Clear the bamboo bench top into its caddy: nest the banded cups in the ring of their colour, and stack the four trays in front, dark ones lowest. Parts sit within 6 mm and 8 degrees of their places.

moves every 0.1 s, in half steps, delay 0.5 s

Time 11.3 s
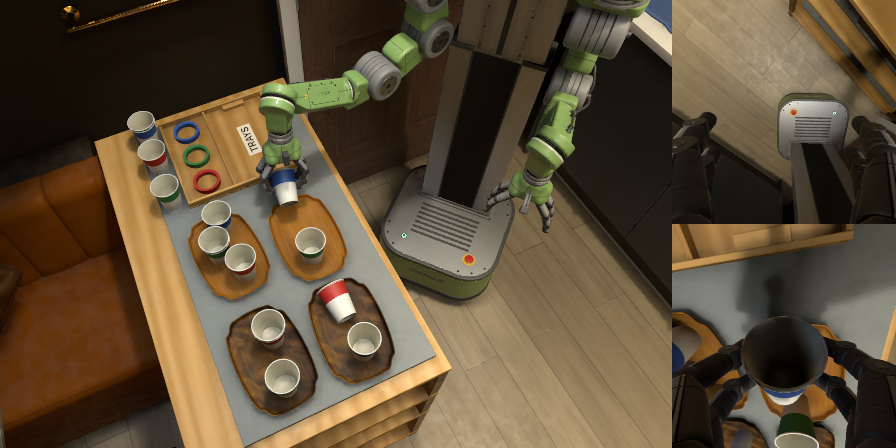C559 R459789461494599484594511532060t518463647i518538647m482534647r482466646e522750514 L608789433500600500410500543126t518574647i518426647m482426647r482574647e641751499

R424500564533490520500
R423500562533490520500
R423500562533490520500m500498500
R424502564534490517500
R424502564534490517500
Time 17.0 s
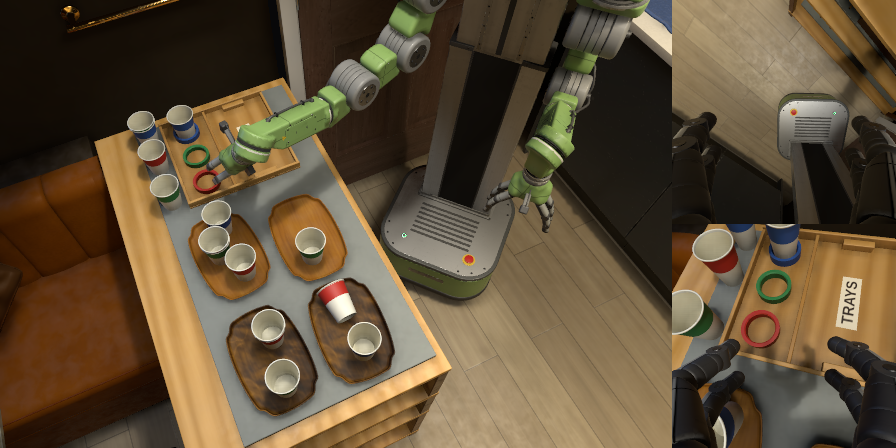C559 R428784468461583540577506563085t518450647i518551647m482551647r482450647e508740496 L608789433500600500410500543126t518574647i518426647m482426647r482574647e641751499

R568496418479506484500
R568496418481504483500
R569496420481504483500
R569496420479504484500
R568498418480504486500
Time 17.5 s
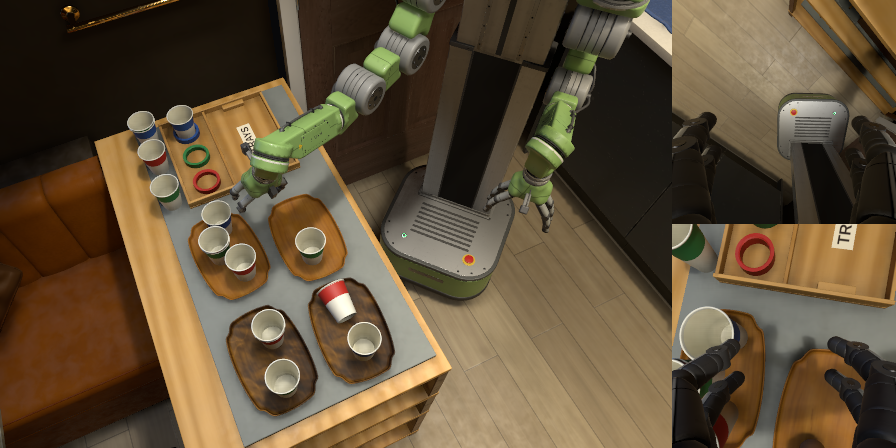C559 R447783444473593525580507560085t518450647i518551647m482551647r482450647e512737488 L608789433500600500410500543126t518574647i518426647m482426647r482574647e641751499

R568498418480504486500
R568496418481504483500
R567498421481506483500
R566502419479506484500
R564506423479504484500
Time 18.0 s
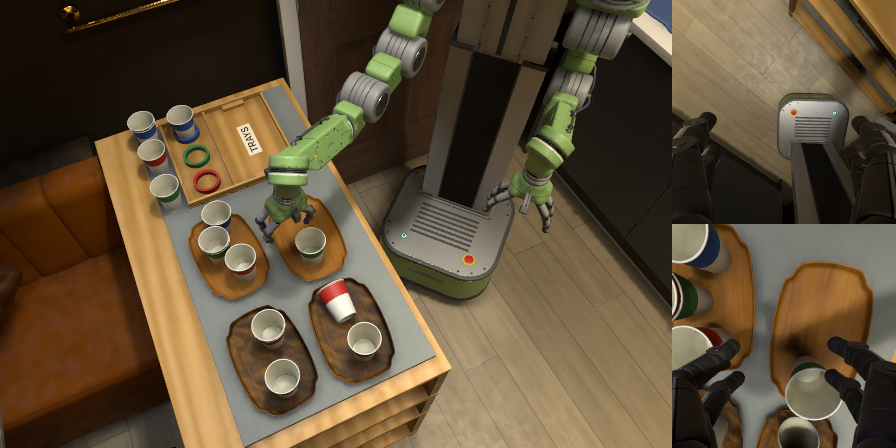C559 R466783421488599509584505555085t518450647i518551647m482551647r482450647e514735480 L608789433500600500410500543126t518574647i518426647m482426647r482574647e641751499

R553512436483504487500
R537518457488502491500
R518512480492502495500
R504504495
hold
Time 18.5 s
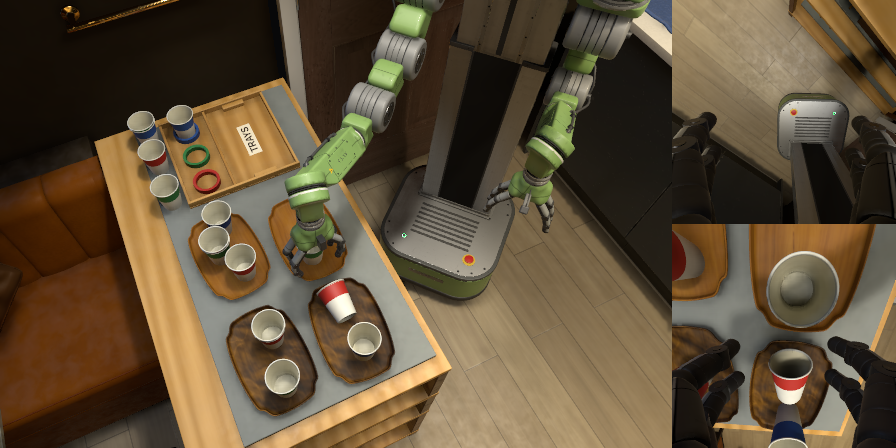C559 R485783398502600493587502550085t518450647i518551647m482551647r482450647e517735471 L608789433500600500410500543126t518574647i518426647m482426647r482574647e641751499

hold
hold
hold
R502522499
R500548496497500499500
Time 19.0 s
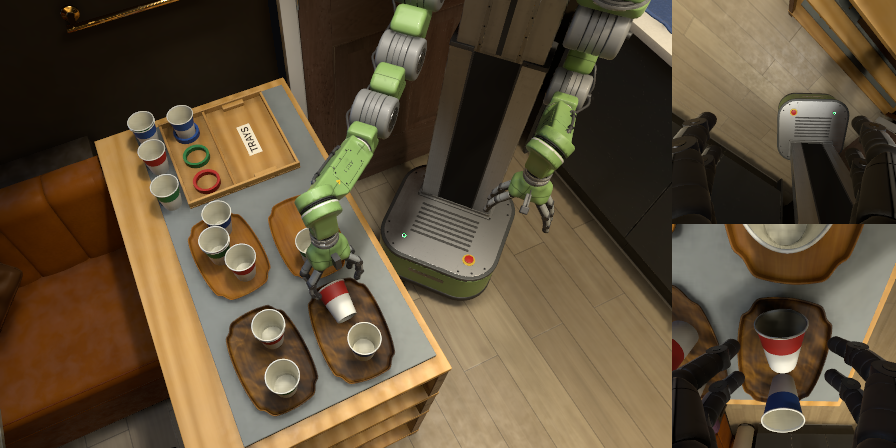C559 R494786387509598484588500548085t518450647i518551647m482551647r482450647e519735468 L608789433500600500410500543126t518574647i518426647m482426647r482574647e641751499

R503562493
R506562490t500503500i500498500m500498500r500503500
R507552491t500505500i500497500m500496500r500504500
R504536495t500504500
R503518501t500499500i500500499m500500499r500501500
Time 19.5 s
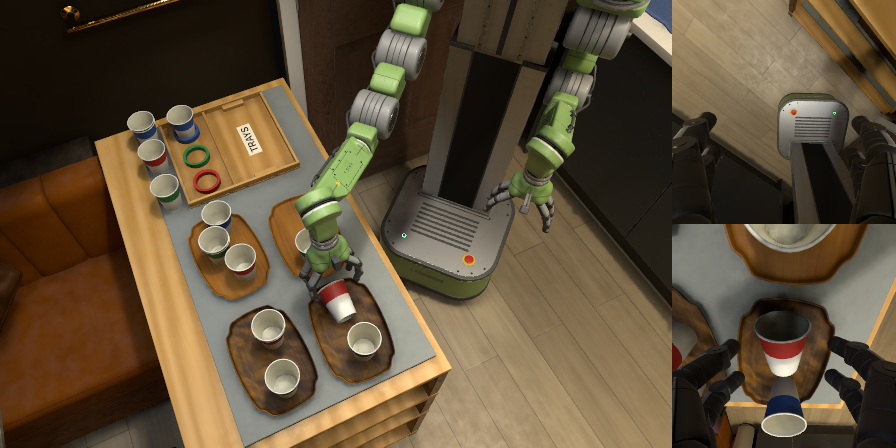C559 R494790387509598484588500548085t518450647i518551647m482551647r482450647e519736468 L609789433500600500410500543126t518574647i518426647m482426647r482574647e641751499

Rt500500499i500497500m500497500r500503500
Rt500499500i500499500m500501500r500499500
R501498502t500501500i500496500m500495500r500504500
Rt500501500i500498500m500498500r500502500
Rt500504500i500495500m500495500r500505500
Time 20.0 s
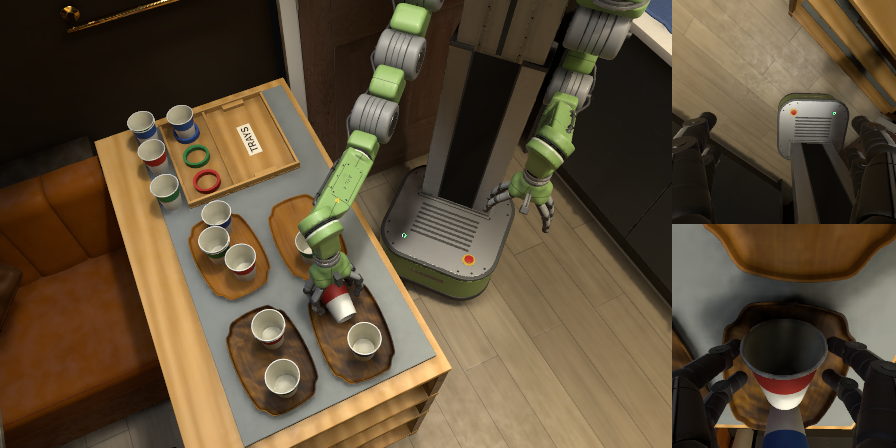C559 R495804385510598483588500548079t518454647i518548647m482547647r482453647e519738466 L608789433500600500410500543126t518574647i518426647m482426647r482574647e641751499

Rt500504500i500495500m500495500r500505500
Rt500504500i500495500m500495500r500505500
Rt500505500i500495500m500495500r500505500
Rt500505500i500495500m500495500r500505500
Rt500505500i500495500m500495500r500505500
Rt500499500i500500499m500495500r500505500
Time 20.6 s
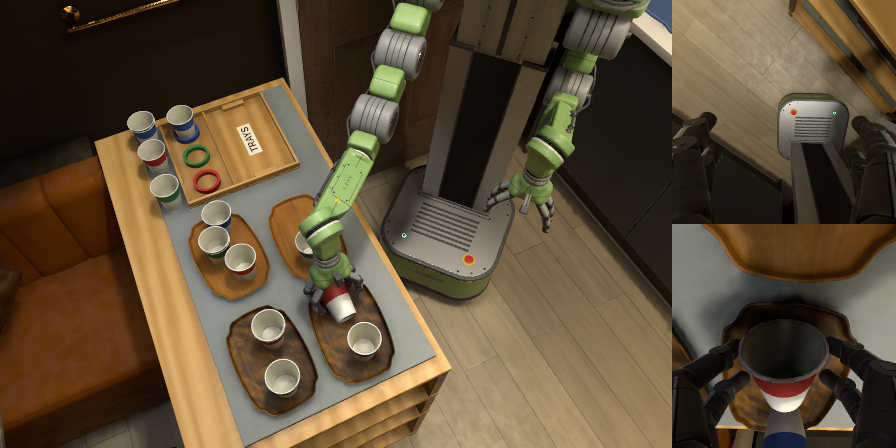C559 R495804385510598483588500548075t518454646i518545647m482544646r482456647e519738467 L608789433500600500410500543126t518574647i518426647m482426647r482574647e641751499

Ri500501500m500495500r500501500
Rt500503500i500496500m500497500r500503500
hold
hold
Rm500497500r500504500
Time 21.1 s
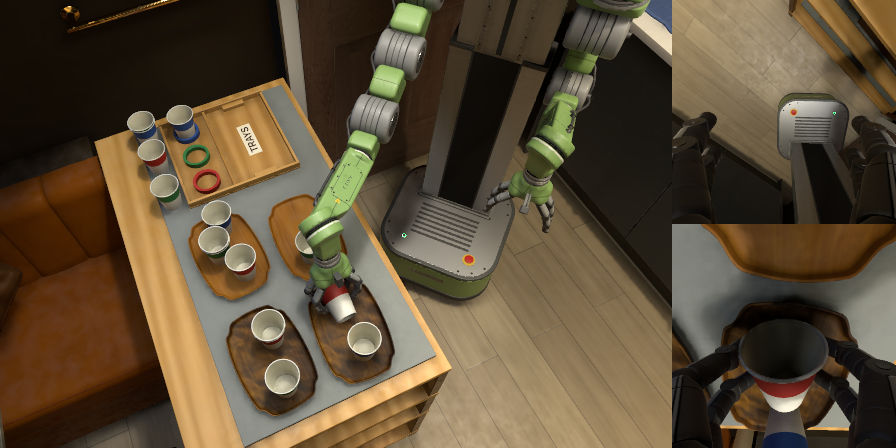C559 R495804385510598483588500548064t518460647i518540647m482537647r482463647e519738467 L608789433500600500410500543126t518574647i518426647m482426647r482574647e641751499

hold
Rm500496499r500503499
hold
R501494502
R501478502501500502500
R501458502503498505500
R500432504507496512500
R500410507513494518500
R496400514515492521500
